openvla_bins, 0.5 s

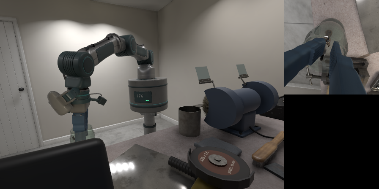R -209 151 454, -6 97 23, 20 24 -95, 14. Camera 314, -6 -98 -19

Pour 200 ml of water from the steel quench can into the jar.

126 89 121 128 128 128 42
